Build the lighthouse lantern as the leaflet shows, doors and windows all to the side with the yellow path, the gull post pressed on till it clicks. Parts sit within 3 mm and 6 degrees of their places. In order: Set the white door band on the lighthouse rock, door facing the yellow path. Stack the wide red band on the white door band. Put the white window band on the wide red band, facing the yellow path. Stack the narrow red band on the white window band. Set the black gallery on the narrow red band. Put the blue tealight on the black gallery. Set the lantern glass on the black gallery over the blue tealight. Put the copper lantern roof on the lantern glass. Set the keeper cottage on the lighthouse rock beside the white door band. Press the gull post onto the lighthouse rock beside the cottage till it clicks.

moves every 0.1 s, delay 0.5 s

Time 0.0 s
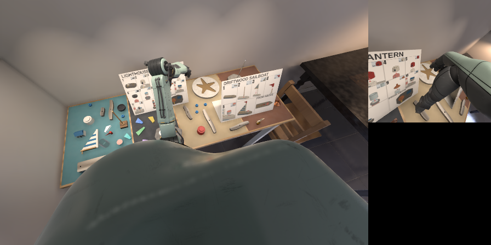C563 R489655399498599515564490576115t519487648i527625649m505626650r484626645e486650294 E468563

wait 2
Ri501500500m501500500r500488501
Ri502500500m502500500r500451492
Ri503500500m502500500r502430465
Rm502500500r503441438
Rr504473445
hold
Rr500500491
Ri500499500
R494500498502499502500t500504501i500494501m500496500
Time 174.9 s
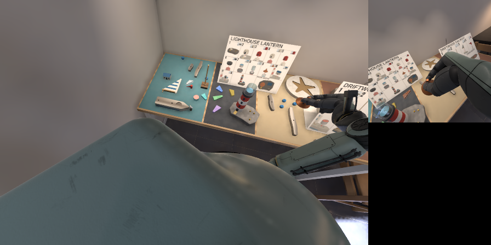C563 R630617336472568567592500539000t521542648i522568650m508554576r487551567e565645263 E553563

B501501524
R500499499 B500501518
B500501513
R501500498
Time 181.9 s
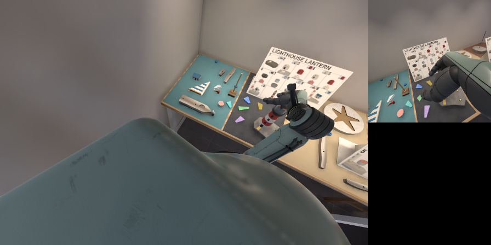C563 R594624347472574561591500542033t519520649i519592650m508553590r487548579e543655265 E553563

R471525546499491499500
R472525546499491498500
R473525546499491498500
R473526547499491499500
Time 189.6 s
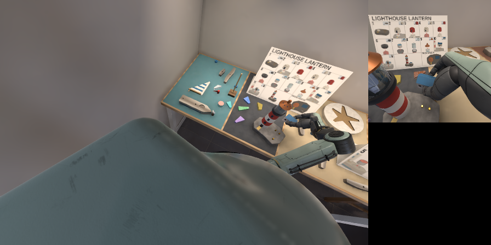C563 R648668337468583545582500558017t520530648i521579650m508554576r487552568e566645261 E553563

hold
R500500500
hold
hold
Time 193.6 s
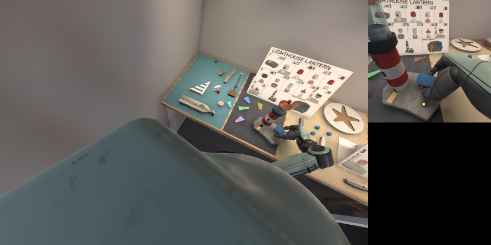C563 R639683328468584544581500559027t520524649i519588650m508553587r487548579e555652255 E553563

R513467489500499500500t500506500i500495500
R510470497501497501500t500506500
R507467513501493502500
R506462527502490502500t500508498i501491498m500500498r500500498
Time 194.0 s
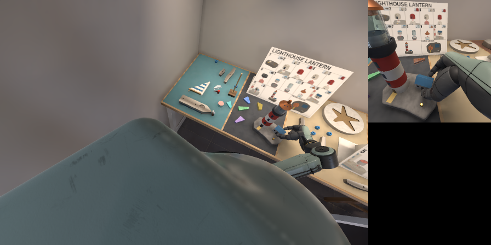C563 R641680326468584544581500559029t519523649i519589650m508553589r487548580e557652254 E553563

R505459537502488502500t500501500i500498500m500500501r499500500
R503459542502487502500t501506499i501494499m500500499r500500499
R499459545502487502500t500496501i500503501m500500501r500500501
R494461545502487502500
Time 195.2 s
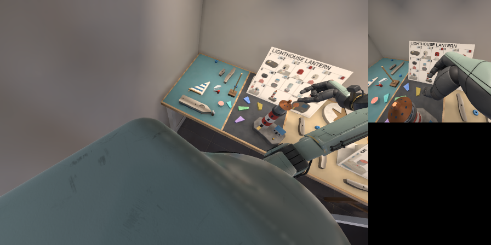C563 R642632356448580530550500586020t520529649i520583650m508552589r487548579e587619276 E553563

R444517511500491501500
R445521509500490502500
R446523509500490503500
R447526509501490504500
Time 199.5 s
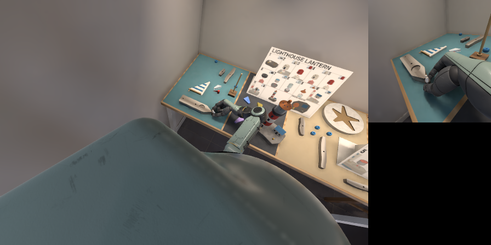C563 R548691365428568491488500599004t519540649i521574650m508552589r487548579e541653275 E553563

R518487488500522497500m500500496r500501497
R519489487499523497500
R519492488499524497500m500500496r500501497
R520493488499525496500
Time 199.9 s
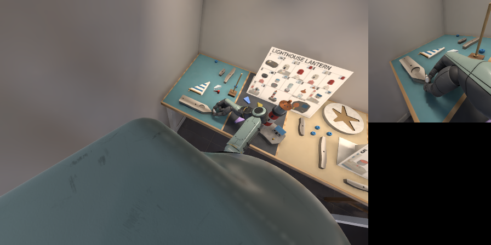C563 R550688364428569495494500600003t520541648i521572649m508553585r487548575e540654272 E553563

R519494488498524497500m500501497r500501497
R519494488498524497500
R520495488498525497500
R519496488498525498500m500500499r500501499
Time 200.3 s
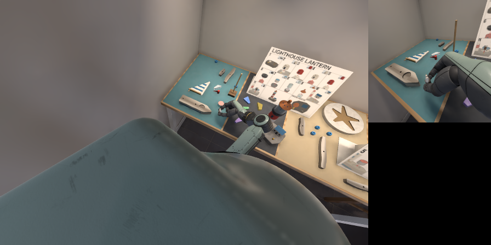C563 R558681360433572518526501596002t520541648i521572650m508553580r487549572e532660260 E553563

R519495487498525498500
R520495487498525498500
R521495488498525499500
R522495488498525499500
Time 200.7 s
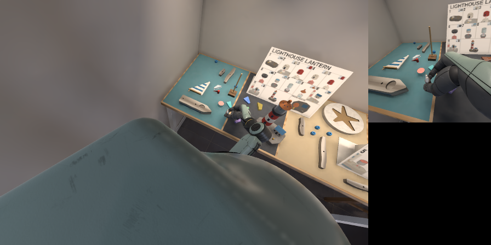C563 R567678356448576539560501580003t520541648i521573650m508554577r487550568e522663250 E553563

R522495487498525499500
R522495486499525500500
R522495485500525500500
R522495485500525500500
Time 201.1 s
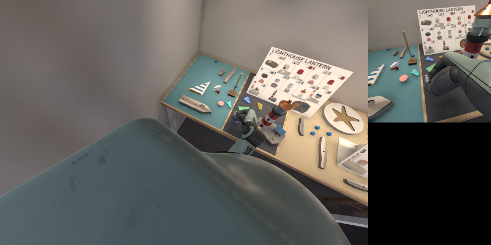C563 R577676350468578553586500551003t520541648i521573650m508554576r486551567e515664243 E553563

R521497484500525500500
R521497483501525499500
R521498482501525499500
R520499482501525499500
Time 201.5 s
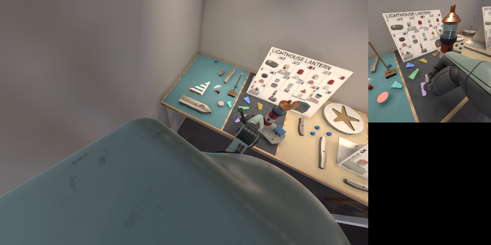C563 R588673345490579560599501515003t520541648i521573650m508554576r486551567e513664241 E553563

R519501482501525499500
R519502483501525499500
R519503482501526499500
R519503482502526498500
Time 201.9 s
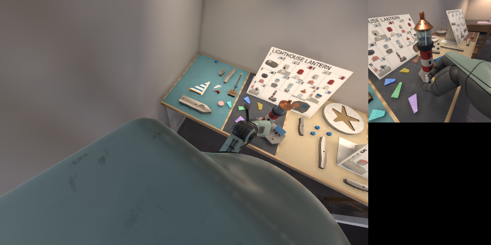C563 R599671337514578561597501477003t520541648i521573650m508554576r486551567e513664242 E553563

R518505482502525497500
R518505482501525497500
R519506482501525498500
R519507483501525498500
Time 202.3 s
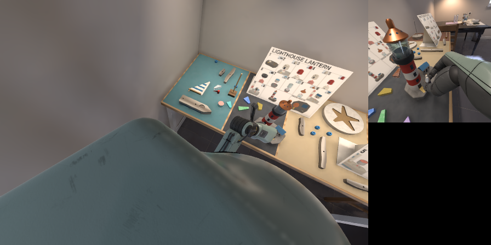C563 R608670328537576554582501443003t520541648i521573650m508554576r486551567e516663247 E553563

R517507485500522498500
R514506487500519498500
R510504491500513498500
R506502495500508499500
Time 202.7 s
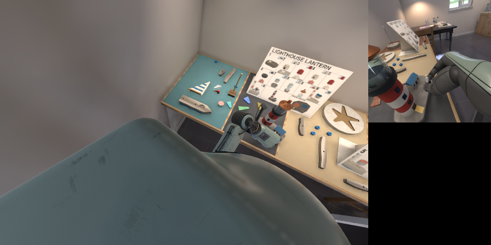C563 R617672319558572538554501416003t520541648i521573650m508554576r486551567e520662254 E553563

R503501497500505500500
R502500499
R501500499
hold
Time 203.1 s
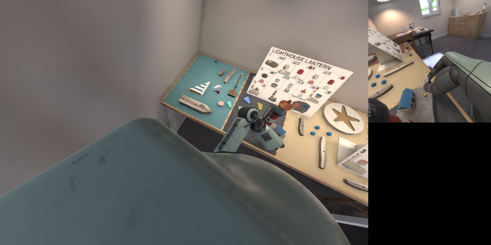C563 R625674311570569518523501403003t520541648i521573650m508554576r486551567e527660263 E553563

R500500500500501500500
hold
hold
hold
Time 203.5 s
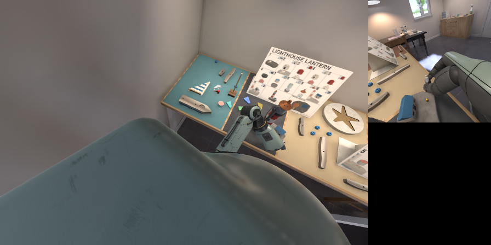C563 R628675310572569512515501401003t520541648i521573650m508554576r486551567e530659265 E553563

R499500510499499500500
R498501520499498500500
R497504522499498500500t502512496
R497508519500498500500
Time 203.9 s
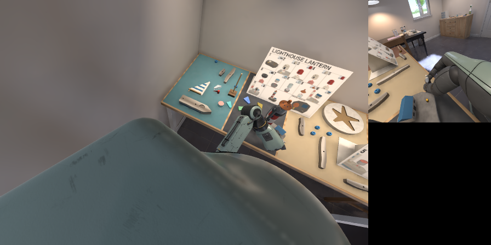C563 R628675310572568511514501401003t520541648i521573650m508554576r486551567e530659266 E553563

R499508511
R500507503
R500508500
R500508500
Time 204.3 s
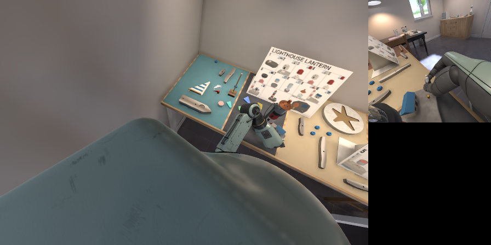C563 R627675314572569512516500401003t520541648i521573650m508554576r486551567e531658268 E553563

R500508500
R500509499
hold
R500501500
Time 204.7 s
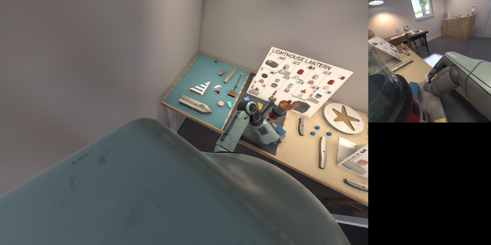C563 R627679319572568512517500401003t520541648i521573650m508554576r486551567e531657271 E553563

hold
hold
R500500500500498500500t503519494i503481494m500500501r500500501
Rt504529488i505472488
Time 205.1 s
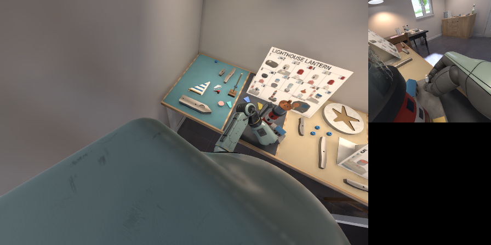C563 R627683319572568513517500402003t520541648i521573650m508554576r486551567e531657270 E553563

R500503499500499500500
R500507500t503530488i505471488
R500509500m500500499r500500499
R500510500
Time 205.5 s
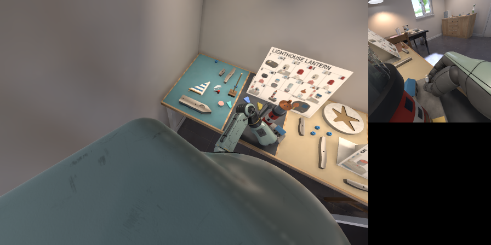C563 R627683319572569513518500402003t520541648i521573650m508554576r486551567e531657270 E553563

R501510500
R502511500
hold
hold
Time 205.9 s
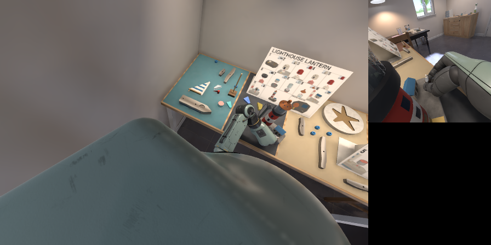C563 R627684319572568514519500402002t522542648i523572650m508554576r486551568e530658269 E553563

R502505500
R501501500
R501500500
R500499500
hold
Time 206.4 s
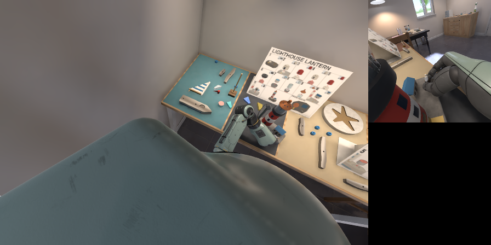C563 R627685319572567514519500402001t523542648i524572650m508554576r486551567e531658269 E553563

hold
Rt501515495i501485495
Rt501500500i500499500
Rt500499500i500501500
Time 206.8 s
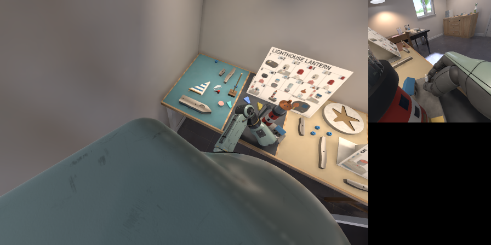C563 R626684319572568514519500402001t522542648i524572650m508554576r486551567e530658269 E553563

hold
Rt500500499i500500499
Ri500501500
Rt500496500i500504500
Ri500504500
Rt500496500i500502500m500500501r500499501
Rt499498500i499500500m500499507r500498506
R500494499t499496500i498503500m500498509r500497508
R500485499t498493501i497506500m500498509r500498508
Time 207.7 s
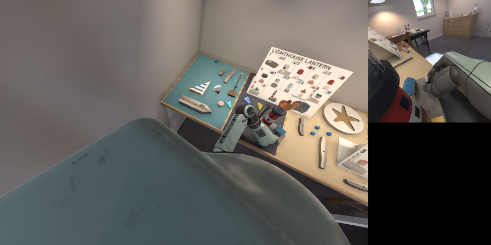C563 R626684319571569514519500402005t522540648i523575650m508554576r486551567e530658269 E553563

R500474499t499496501i498503500m499500507r500499506
R500465498t499495500i498504500m500500503r500500504
R501462491t499498500i499501500m500501502
R503465480t499495500i499504500m500501502
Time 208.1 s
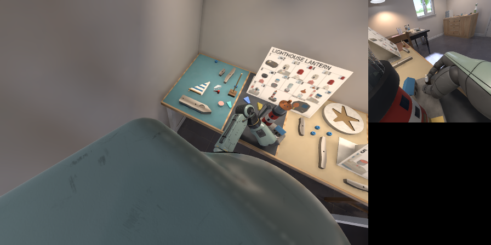C563 R626684319571569514519500402011t521535648i523578650m508553580r487550571e530658269 E553563

R502467469500497500500t500499500i500501500r500500501
R499469461500494500500t500496500i500504500
R496470458499491499500t500499500i500501500
R495471458499488499500t500496500i499504500
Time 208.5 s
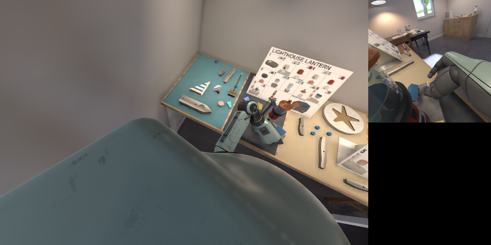C563 R626671318571569514520500402019t520529649i520583650m508552588r487548579e531657270 E553563

R496472460500486499500t500499500i499501500
R499474462500486499500t500496500i500504500
R501479468500488499500t500499500i500501500
R501486479500492499500t500496500i500504500
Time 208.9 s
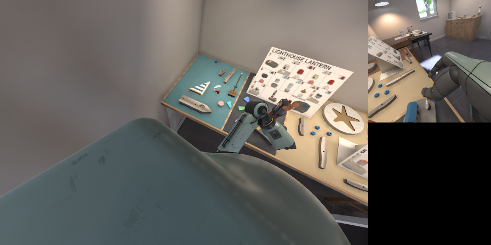C563 R626658306570569518525501403024t519526649i520586650m508552589r487548580e529659263 E553563

R501492488499496499500t501493500i500506500
R501497495499498500500t500492500i500508500
R501498498t501500500i500499500
R501499499t500499500i500500499
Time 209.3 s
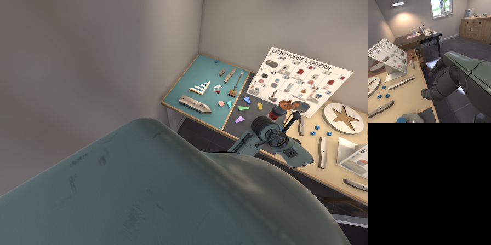C563 R625645289565569532544500410028t519524649i519589650m508553590r487548580e522663250 E553563

R500500499t500497500i500502500
hold
R500500500i500503500
hold
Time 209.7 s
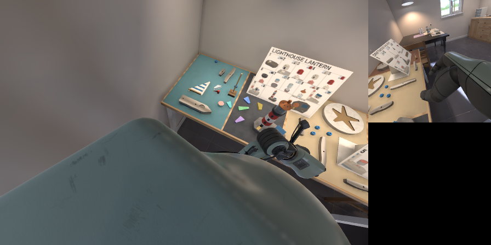C563 R625641282562569538552500415040t519516649i519597650m508553590r487548580e521663247 E553563

hold
hold
hold
hold
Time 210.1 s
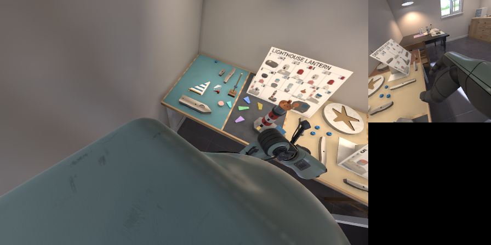C563 R625641282562569538552500415042t520514649i519597650m508553590r487548580e521663247 E553563

hold
hold
hold
hold
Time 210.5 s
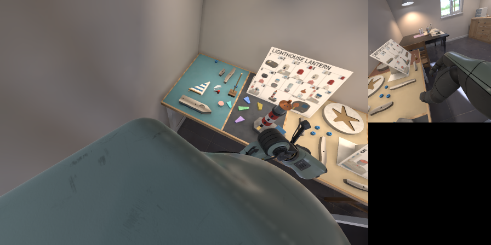C563 R625641282562569538552500415043t519513649i519598650m508553590r487548580e521663247 E553563

hold
hold
hold
hold
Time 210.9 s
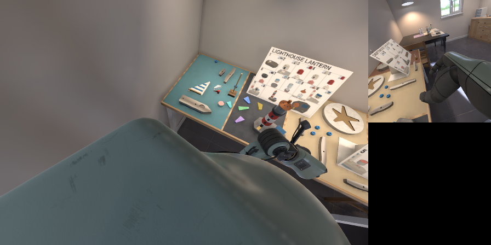C563 R625641282562569538552500415043t519513649i519598650m508553590r487548580e521663247 E553563

done
